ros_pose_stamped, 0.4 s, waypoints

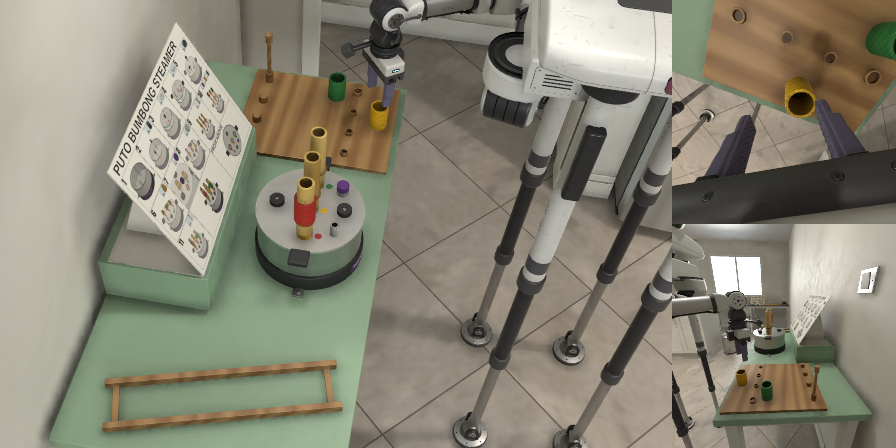R 508 -189 140, 0 1 -100, 58 -82 -1, 61. Base. Camera 437 1314 1481, 6 -63 -77, -99 -16 5
pose: {position: {x: 0.5081, y: -0.1891, z: 0.1401}, orientation: {x: -0.953, y: -0.303, z: 0.001, w: 0.003}}
gripper: {position: 0.0609}
base: {forward: 0.0000, left: 0.0000, turn_left: 0.000}

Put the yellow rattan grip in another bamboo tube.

pose: {position: {x: 0.5029, y: -0.2143, z: 0.1094}, orientation: {x: -0.951, y: -0.308, z: 0.000, w: 0.003}}
base: {forward: 0.0000, left: 0.0002, turn_left: 0.000}
